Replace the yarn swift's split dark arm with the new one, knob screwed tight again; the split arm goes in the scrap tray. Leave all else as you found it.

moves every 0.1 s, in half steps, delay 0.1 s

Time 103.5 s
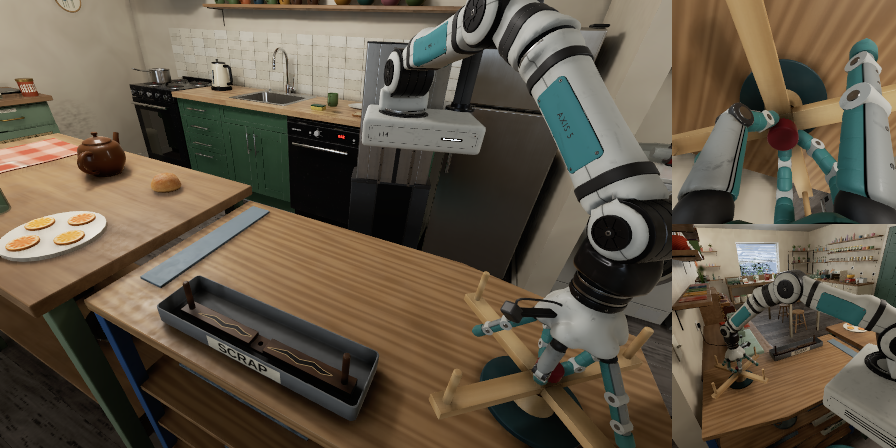C531 R587608321500600500587500549027t500477646i601467639m512517645r488518645l398467638e569491407

R497496505500604500500
R497496505500604500500
R497496505502604500500t500524485
R497496505502604500500r511480487
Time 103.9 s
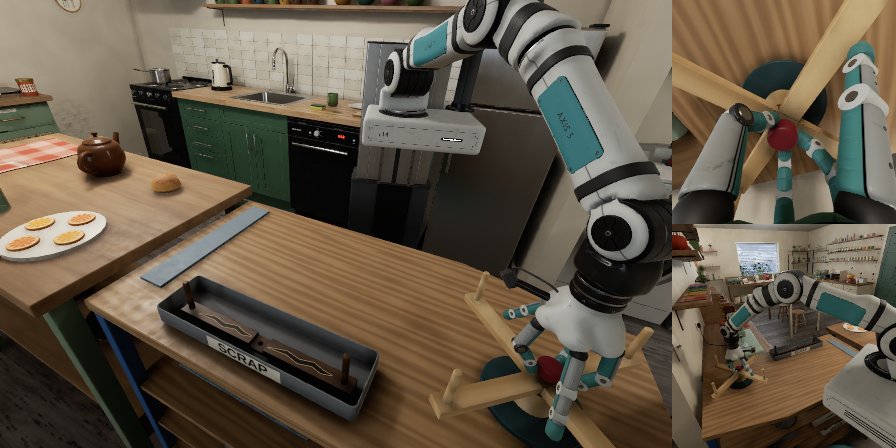C531 R587608321500600499593500463028t500478646i600468640m511517645r488519646l402468641e569491407

R497496505500604500500t500523486
R497496505500604500500
R497496505502604500500
R497496505502604500500
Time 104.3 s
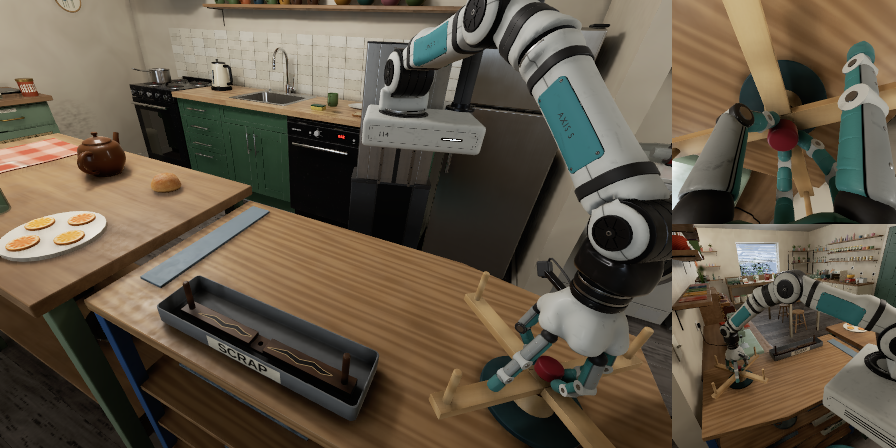C531 R587608321500600499547499412028t500478646i600468640m512517645r488519646l402468641e569491407

R497496507502604500500
R497496507500604500500
R497496507500604500500
R497496507502604500500
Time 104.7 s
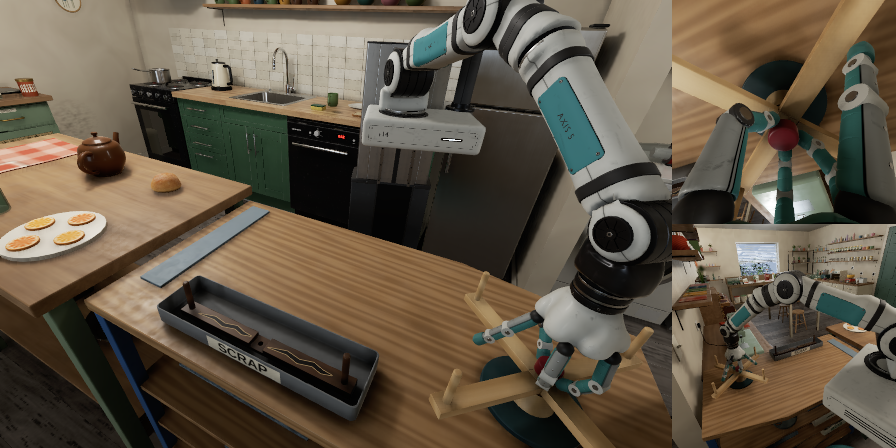C531 R587608321500600500470500405028t500478646i600468640m512517645r488519646l402468641e569491407

R497496507501604498500
R499496506500604500500r508479488
R499496506500604500500
R499496506502604500500
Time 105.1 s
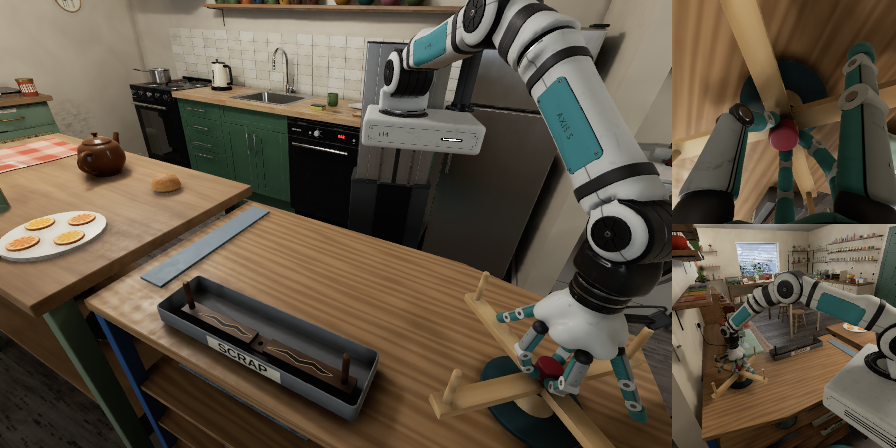C531 R586608321500600500411500454028t500478646i600468640m513517645r489519645l402468641e569491407

R499496506501604498500
R499496506500604498500
R499496506500604500500r508478487
R499496506500604500500t500515492m492490494r505487493l499500499
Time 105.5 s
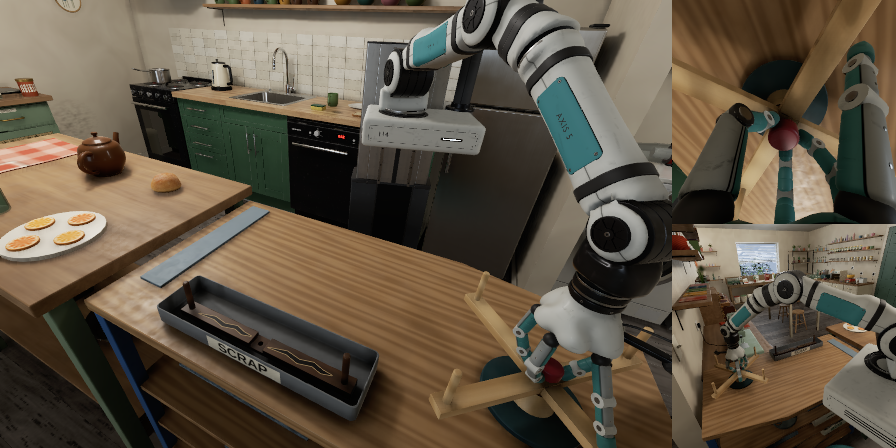C531 R586608321500600500405501532028t500477646i600468640m513517645r489519645l402468641e568491407

R501496506500604500500t500503499m498498499r501498499l499500500
R501496504502590500500t500500499m500501500r500501500
R499496504500550500500t500500499m500501500r499501500
R499498502500516500500t500500499m499501500
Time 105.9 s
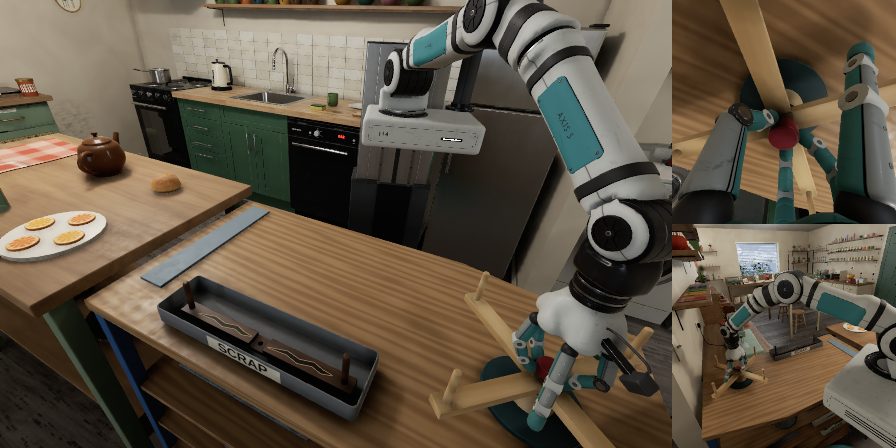C531 R587608321500600500452500588031t500475646i600468640m515517646r490520646l403469642e569491407

Rm500501500r498501500l501500501
Rt500498499m502504499r497503500
Rt500493500i506498496m504508500r494505501l494498495
Rl489496492
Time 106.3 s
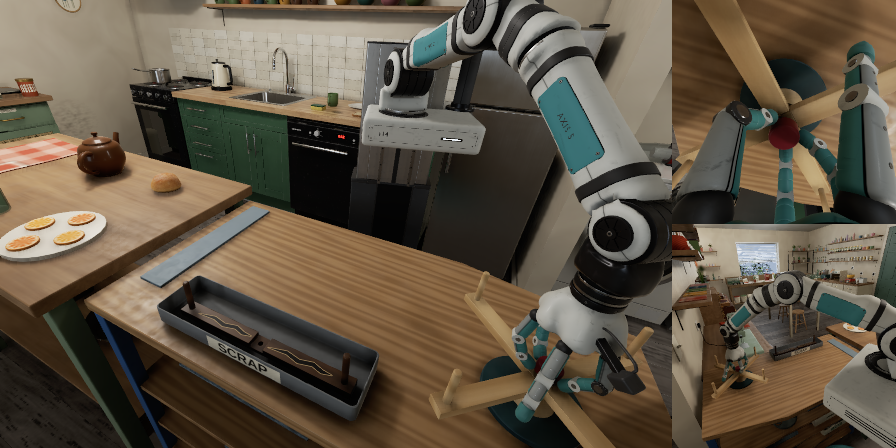C531 R587608321500600500459500591036t500473645i600468640m515520645r487522646l402468641e569491407

Rt500496501r496503501
R499496502500486498500i504499497l491497492
R499496502500446498500i504499497l494498495
R499498502498412500500i504499497r499500500
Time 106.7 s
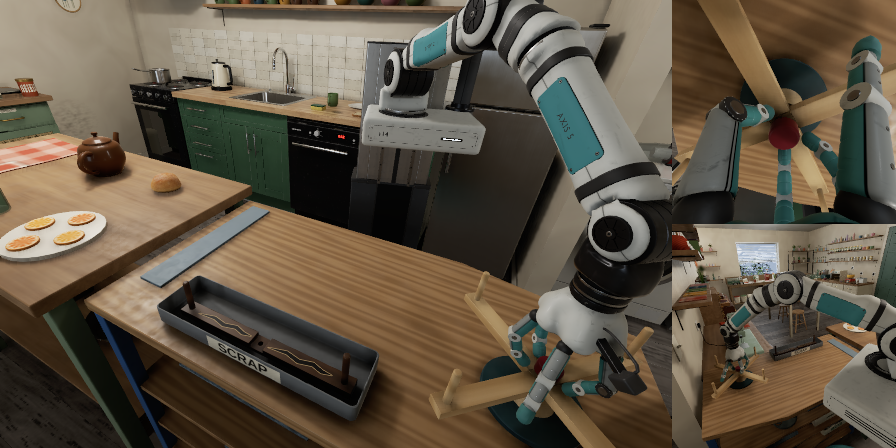C531 R587608321501600500450500587048t500468646i605466636m519526646r482525647l391464632e568491407

R499498502498400500500i504498496l498499498
R499496502500396500500i504498496l499500499
R499496502500396500500
R499498502500396500500l497499497
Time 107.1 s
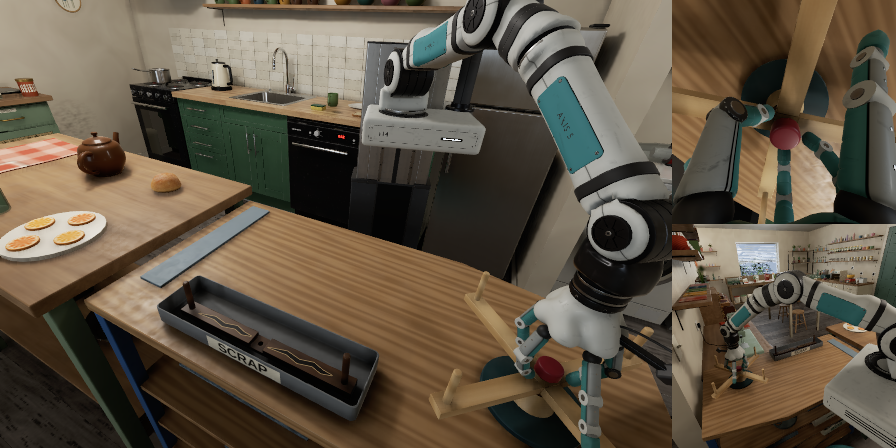C531 R587608321500600500407500537048t500468646i607465634m519526646r482525647l389464631e569491407

R499498502500396500500l497499497
R499498502500396498500
R497498505500398498500
R497498503498398500500
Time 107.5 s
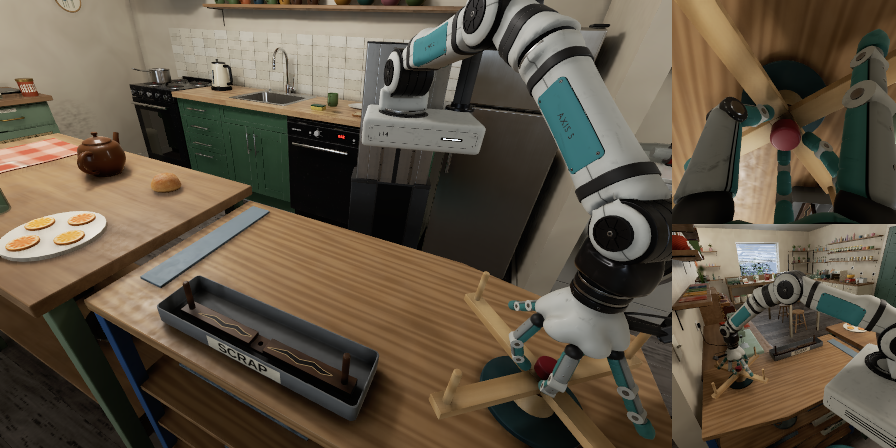C531 R587608322501600500413501450048t500468646i607465634m519526646r482525647l388464630e568491407

R499496502498396500500
R500496502500396500500
R499496502500396500500
R499498502500396500500i504499497
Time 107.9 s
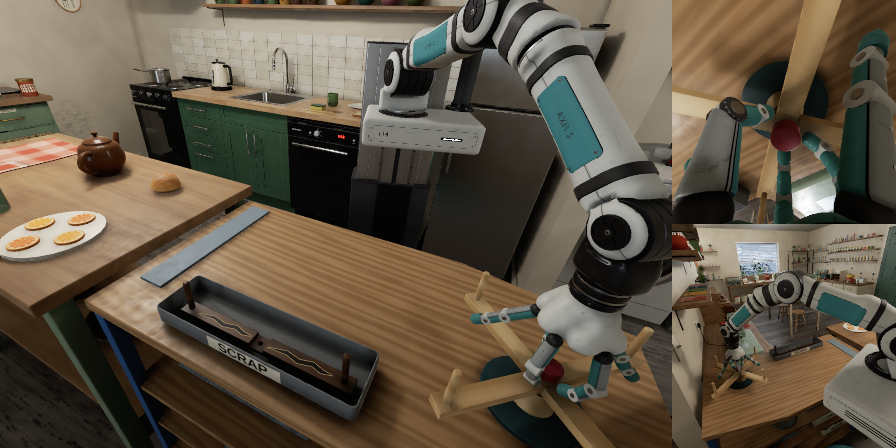C531 R587608322500600500465500406048t500468646i607465634m519526646r482525647l388464630e569491407

R499498502500396500500
R499498502500396500500i504499496
R499498502500398500500i503499497
R499498502500398500500
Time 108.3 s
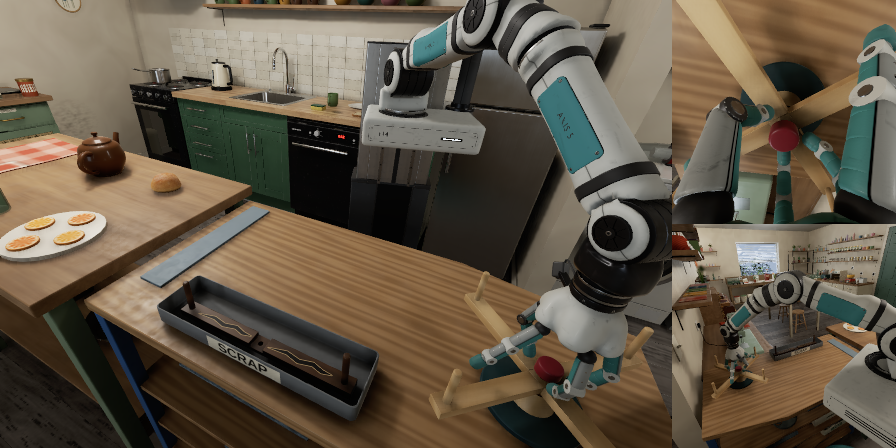C531 R587608322500600500543500410048t500468646i611464631m519526646r482525647l388464630e569491407

R499498502500396500500
R499498502498396499500
R497498503498396499500
R497496503500396500500
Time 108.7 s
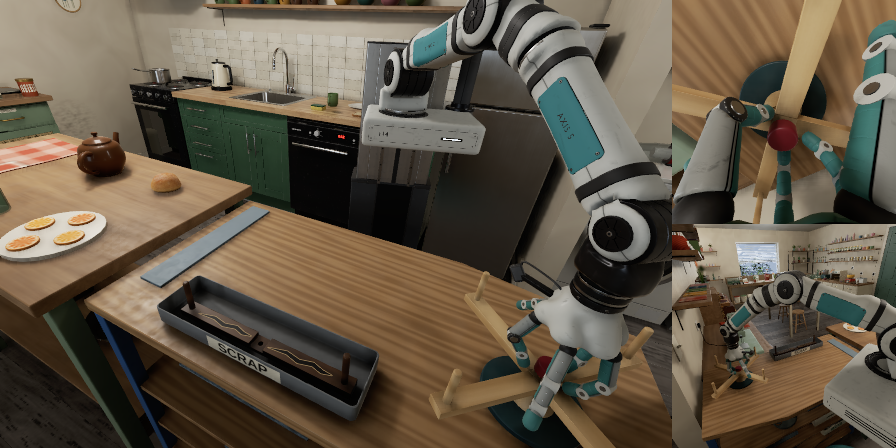C531 R587608321501600500594499467048t500468646i612463629m519526646r482525647l388464630e569491407

R499496502500396500500
R500498502498396500500
R499498502498398500500
R499496502500398500500
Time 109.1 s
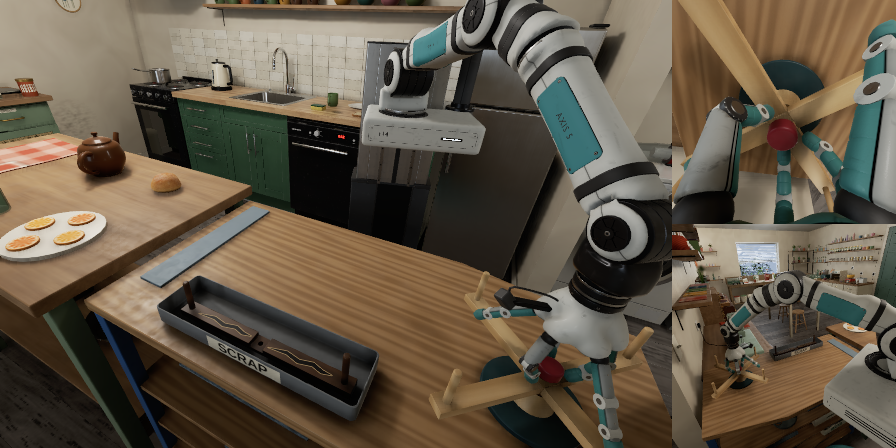C531 R587608322500600500585500553048t500468646i612463629m519526646r482525647l388464630e569491407

R497496503500396500500t500501500r501499500l499500499
R499498502500396500500t500505500m498497500r503496500
R499498502498400500500t500508500m496494500r505493500
R499498502498432500500t500510500m494492500r503496500
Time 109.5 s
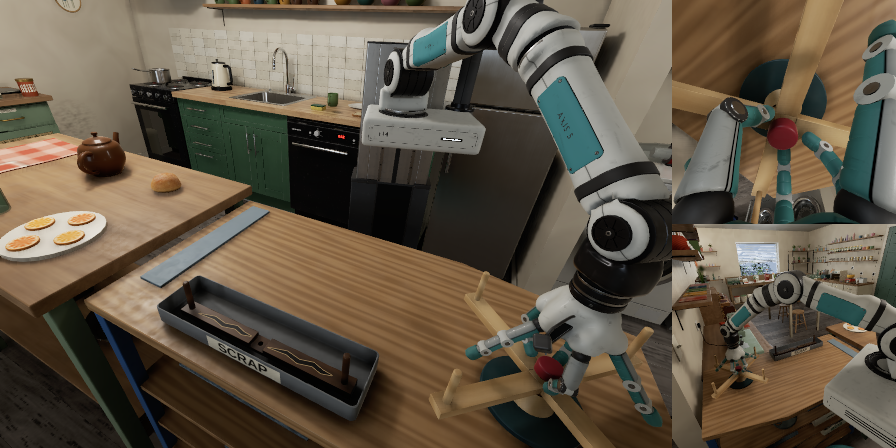C531 R587608321500600500531500595046t500469646i612463629m518526646r482524647l389464631e569491407

R497496505500474500500t500505500m498497500r503496500
Rt500499500m497496500r502497500
R499498504500504500500t500505498m499499499r502498499
R499498504500536500500t500514493i496501503m495492496r506492495l501500500
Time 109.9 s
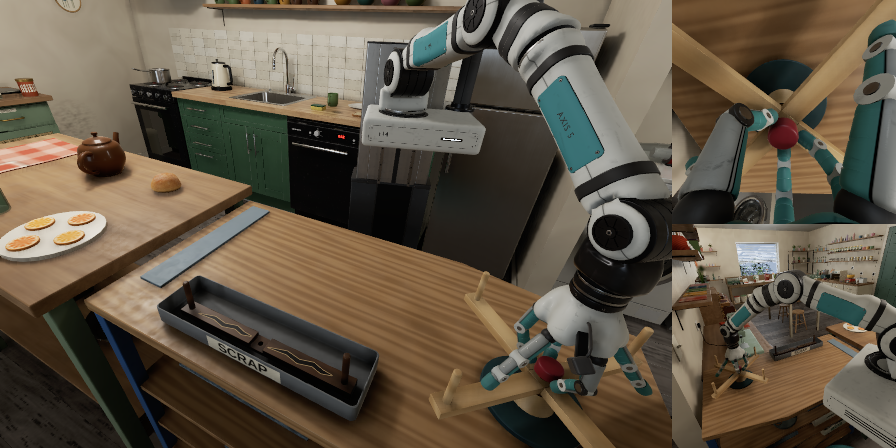C531 R586607321500600500501500600033t500474648i612463629m514520646r486519647l389464631e569491407

R499498502500578498500t500522489i494502505m491487492r509487491l503501503
R497498503500600498500t500524486i494502505m489485490r510485490l506502505
R497496505500604500500t500524486i494502505r510484490l506502504
R497496505502606500500i494502505m491484490l505502504
